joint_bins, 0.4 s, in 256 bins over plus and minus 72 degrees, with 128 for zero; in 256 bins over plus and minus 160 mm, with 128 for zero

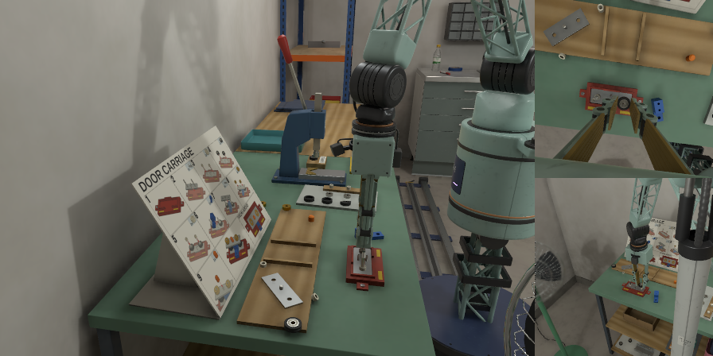R joints -54 44 111 -1 25 54, 460 580 867, 0 0 -100, 0 -100 0, 30. Torso joints 146. Base. Camera 505 1465 1338, 19 -91 -36, -98 -20 -1

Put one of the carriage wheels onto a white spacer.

128 129 128 130 126 126 31 128 128 128 128
